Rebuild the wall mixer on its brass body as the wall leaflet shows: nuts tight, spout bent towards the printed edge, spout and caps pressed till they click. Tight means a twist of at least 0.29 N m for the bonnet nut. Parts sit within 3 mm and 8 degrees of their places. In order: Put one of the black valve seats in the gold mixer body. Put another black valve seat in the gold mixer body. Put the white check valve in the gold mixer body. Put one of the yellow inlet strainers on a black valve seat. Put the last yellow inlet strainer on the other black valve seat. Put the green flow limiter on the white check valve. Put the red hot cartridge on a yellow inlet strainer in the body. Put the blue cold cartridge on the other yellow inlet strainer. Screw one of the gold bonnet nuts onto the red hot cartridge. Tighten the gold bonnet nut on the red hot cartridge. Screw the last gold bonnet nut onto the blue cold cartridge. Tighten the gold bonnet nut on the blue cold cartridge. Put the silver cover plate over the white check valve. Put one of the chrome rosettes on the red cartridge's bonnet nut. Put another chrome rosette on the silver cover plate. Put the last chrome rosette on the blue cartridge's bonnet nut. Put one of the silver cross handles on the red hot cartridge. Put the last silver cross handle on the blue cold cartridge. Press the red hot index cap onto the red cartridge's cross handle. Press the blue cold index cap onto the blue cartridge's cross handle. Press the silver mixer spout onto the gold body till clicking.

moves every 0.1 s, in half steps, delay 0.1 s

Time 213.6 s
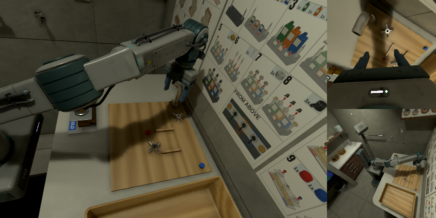C544 R531600372499600500573501432073e465558317

R524506507498496498500
R522506507498494498500
R520504509500494498500e523548523
R518506503e530568511
R514508495502502500500e522548505
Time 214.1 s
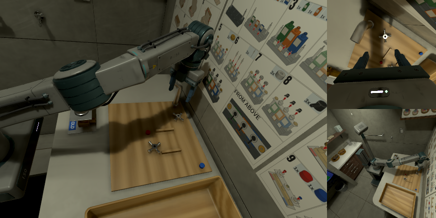C544 R538602373500600500576500435076e469568323

R506504494500502500500
hold
hold
R500500500
hold
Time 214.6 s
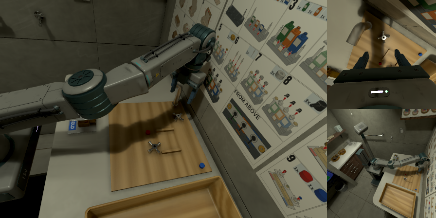C544 R538602373500600500575500434076e470570324

hold
R500502500
R504518502
R508536502500498500500e506510498
R512560504500496502500e504512496
R514572505e504512496
R516578505500496500500e506520498
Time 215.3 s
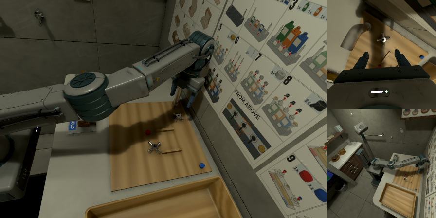C544 R540611373500600500576500435076e471573323

R516574503
R512560502500498500500
R508542502500498500500
R504520502
hold
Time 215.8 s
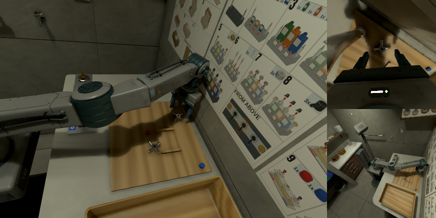C544 R543627374500600500578500437076e473579323

hold
hold
hold
R502514500502494500500
R504528498502490500500
R504534498502492500500
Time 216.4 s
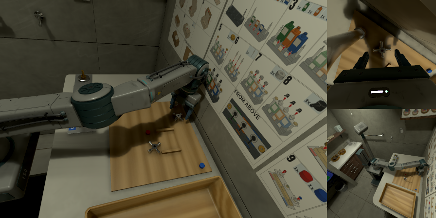C544 R543629374500600501579501439076e473580322

R502528500
R500522500
R500514498
R500506498
hold
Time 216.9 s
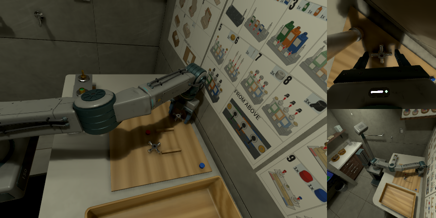C544 R544635374500600501581501441076e474583321

hold
R500500502500500500478
hold
R500500500
hold
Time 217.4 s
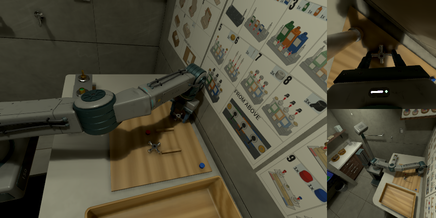C544 R544635374500600501581501441059e474583321

hold
R500500500500500500494
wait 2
R498480498
R492460496
R467456485
R435468475500502500500
R405472484502508500500
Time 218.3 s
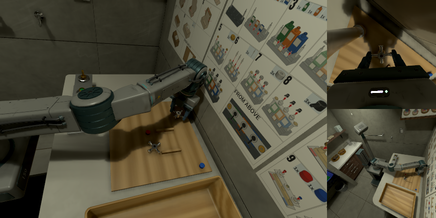C544 R537628372500600501581500441059e473576312

R386472508502516500500
R377470529500522502500
R376468539500526502500
R376466541500526502500
R376466541500526502500
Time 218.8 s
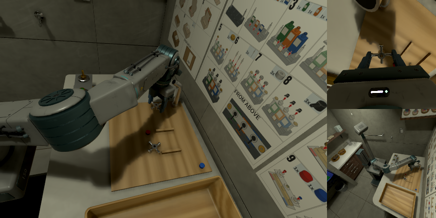C544 R509621377501600501569500428059e466562299

R376466541502528502500e476454499
R378466541502528500500e474454505
R378466541502528500500e471450513
R378466543500526502500e469446523
R378464543500526502500e467446529
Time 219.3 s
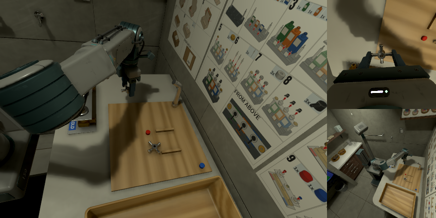C544 R477612387501600501550500413059e458548301

R378466543500526500500e465448533
R376466541502526500500e463450535
R380468541502522502500e462452539
R393474536500516502500e466460539
R409482530500510502500e473470535
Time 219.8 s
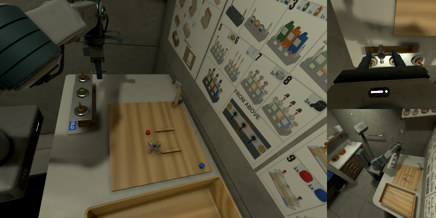C544 R446604397501600501530501405059e449535311

R433490521e479480525
R455494514e487488518
R476496509e494496510
Re500498502
hold
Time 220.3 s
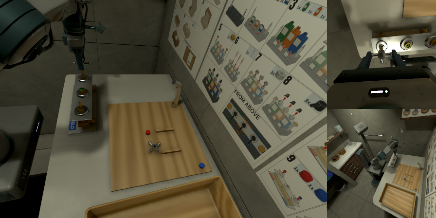C544 R432603401500600501527501404059e445532315

hold
R498514498500496500500
R498526498500492502500
R500526498
R500520498
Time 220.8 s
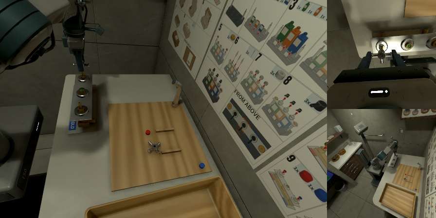C544 R432606401499600501530501405059e447534315

R498512498
R500508500
hold
R500502500
hold
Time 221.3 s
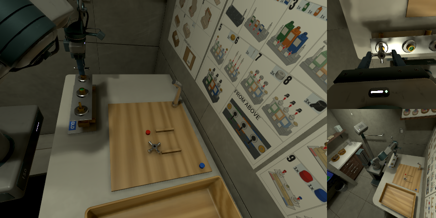C544 R432609401499600501530501405059e448534316

R500500500
R500502500
R500512500e508510500
R500520498
R500524498
R500522500
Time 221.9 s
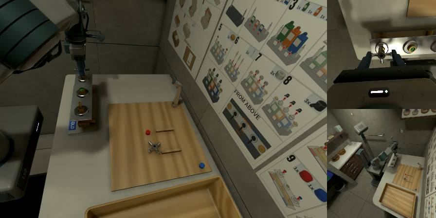C544 R432612401499600501530501405059e449536316

R500518500
R500512500
hold
hold
R500502498500500500511
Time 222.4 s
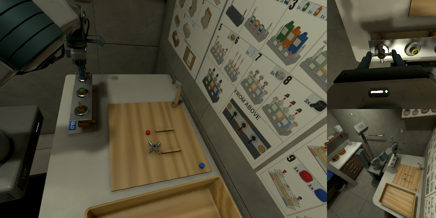C544 R432615401499600501530501405059e449536317

hold
hold
hold
R500496500
R500480500
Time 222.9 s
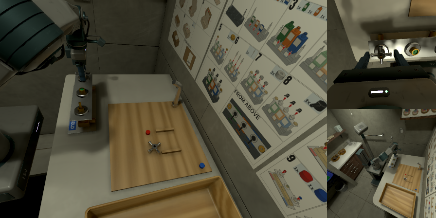C544 R432615401499600501530501405070e449536317

R502458500
R508430492500502500500e487484479
R521416481500508500500e483484465
R552432456500520500500e484488443
R579462435500530500500e487494427
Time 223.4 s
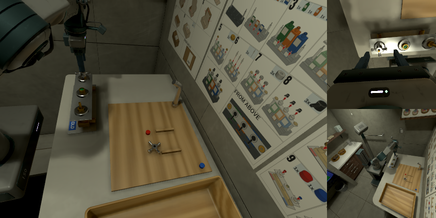C544 R437599396500600501524501403070e446533309

R595498420500536500500e493504422
R597526416498538500503e497512426
R597540418498538500500e499516434
R597542418498536500500e498516440
R597542418500536500500e498518446
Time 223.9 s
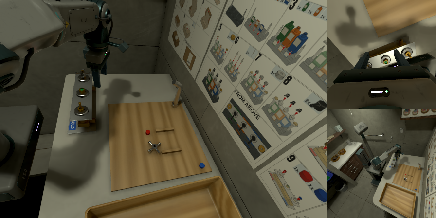C544 R463604376499600501491501400073e445536290

R597542418500538498500e500520452
R595542420498538498500e502522458
R597542418498536498500
R597542418498536500500
R595542418500538500503
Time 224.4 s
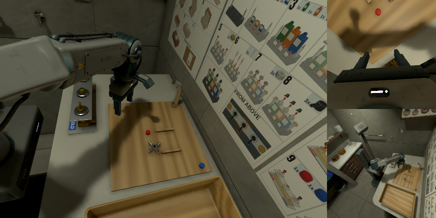C544 R489615354499600500458500409073e446542279

R595542420500538498500e517532475
R593540422498536498500e521536479
R583536429498532498500
R570530443498526500500
R552522458500520500500
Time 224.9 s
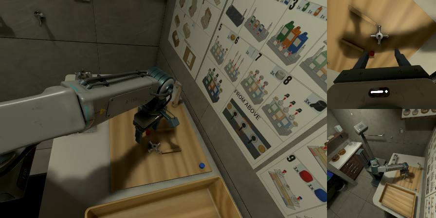C544 R512625335499600500432500426076e451550275

R535516471500514498500
R519508485
hold
hold
hold
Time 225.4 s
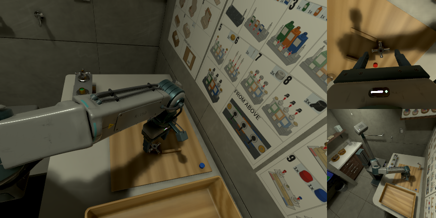C544 R517627331500600500428500431076e452552274

hold
hold
R502514500
R504528500502500500500
R502534500
R500528500
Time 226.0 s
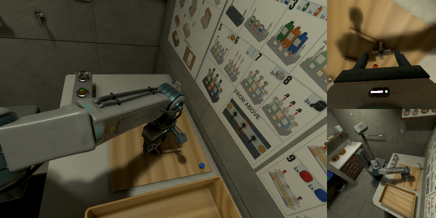C544 R517632331500600501428501431076e453554274

R500522500
R500514500
R500506500
hold
R500500500500500500478
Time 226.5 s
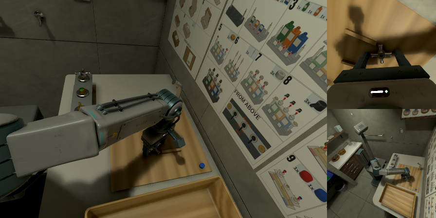C544 R517635331500600501428501431076e454556274

hold
R500500500
hold
R500500500500500500494
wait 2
R500480500
R496456502500498500500
R476434507500490500500
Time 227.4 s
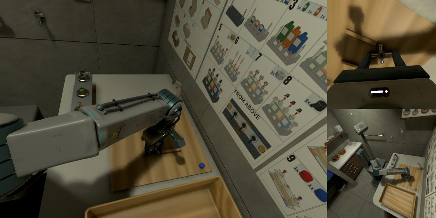C544 R517632331500600501428501430059e453554274

R451426514500480500500
R419434527500464500500e455458482
R393450534500452502500
R378462537502448502500
R376464539502446502500e453470478
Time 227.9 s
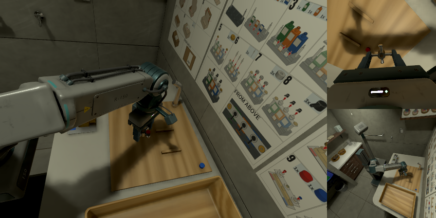C544 R495616338500600501455501411059e441543270

R376464539500444502500e461478480
R376464539500444502500e467482483
R376462539500446502500e472486487
R378464537502448502500e480492489
R391468534502452502500e488496494
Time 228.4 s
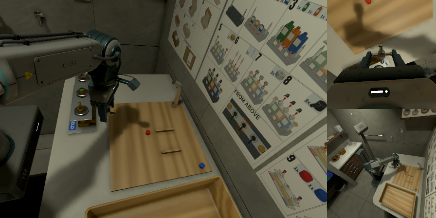C544 R462607348500600501503501400059e432538266

R409474528500458502500e498498500
R431480521500470502500e502500504
R453486516500480502500
R476492507500490502500
hold
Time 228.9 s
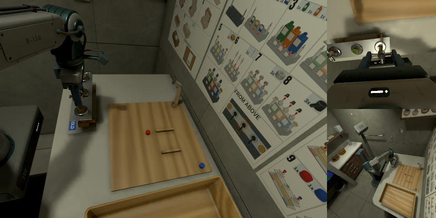C544 R446602352500600500527500404059e431537266

hold
hold
R500514502500502498500
R502526504500504498500
R500526504500502498500
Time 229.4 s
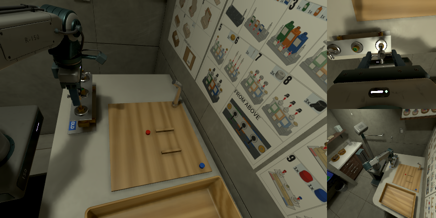C544 R446605353500600500526500403059e432537267

R500520502e508504502
R500514500e506506500
R502510500e504504500
R500506500e502500500
hold
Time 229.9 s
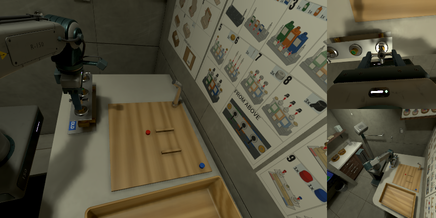C544 R446609353500600500526500403059e433537267

hold
hold
R500510500
R500520500
R500526500
R500522500
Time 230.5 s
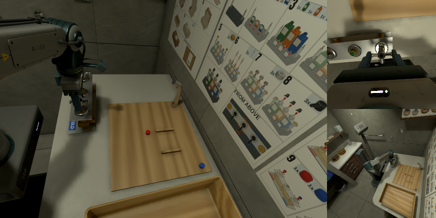C544 R446612353500600500526500403059e433537268

R500516500e506506500
R500512500e506506500
Re504504500
hold
hold
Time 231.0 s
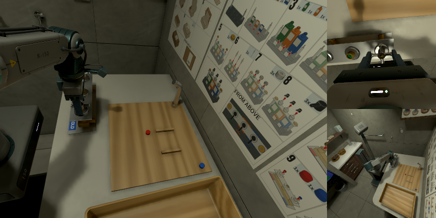C544 R446615353500600501526500404059e435538268

R500500500500500500511
hold
hold
hold
R500490498
R500474498
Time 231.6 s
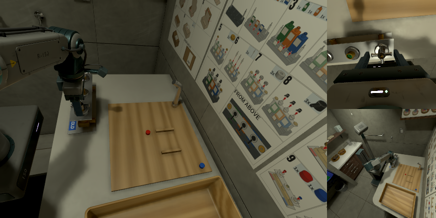C544 R446614353500600500526500403070e434538268

R510456498500500500497e492496496
R530446499e496500498
R558464496500500500494e510508502
R588504493e530520507
R608536492498500500493e546530512
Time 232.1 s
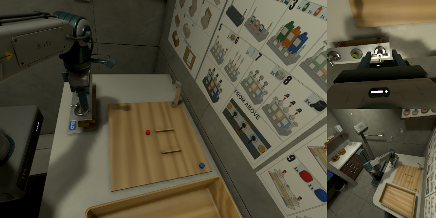C544 R457606352500600501526501404061e436540267

R614548492498498500500e551536516
R612548492500498500493e551542516
R612548490e551544516
R612550490500498498494e551546520
R610550492498498498500e549548524
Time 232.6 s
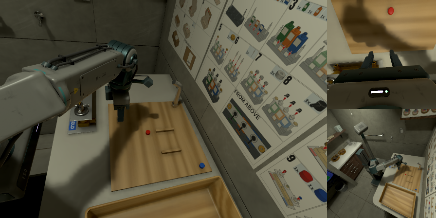C544 R487618350499600501528501404041e449551272

R602544492498500498496e545548524
R588538493
R568530495500498498500
R548522498
R528512499
